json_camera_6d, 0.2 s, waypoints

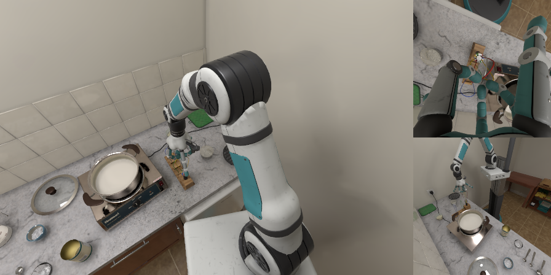R -119 87 855, -1 71 70, -100 -1 0, 14, tips 0 -15 132, 107 -35 135, 10 11 134, -10 11 133, -110 -36 132. Base. Camera 1001, 0 -62 -79
{"arm": {"position": [-0.119, 0.087, 0.855], "rotation": [-0.005, 0.699, -0.715, -1.000, -0.009, -0.001], "gripper": 0.014, "thumb": [0.000, -0.015, 0.132], "index": [0.107, -0.035, 0.135], "middle": [0.010, 0.011, 0.134], "ring": [-0.010, 0.011, 0.133], "little": [-0.110, -0.036, 0.132]}, "base": [0.000, 0.000, 0.000]}

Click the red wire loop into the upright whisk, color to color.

{"arm": {"position": [-0.118, 0.082, 0.848], "rotation": [0.000, 0.714, -0.700, -1.000, -0.010, -0.010], "gripper": 0.013, "thumb": [0.000, -0.015, 0.132], "index": [0.111, -0.036, 0.131], "middle": [0.009, 0.012, 0.133], "ring": [-0.008, 0.011, 0.132], "little": [-0.112, -0.036, 0.130]}, "base": [0.000, 0.000, 0.000]}
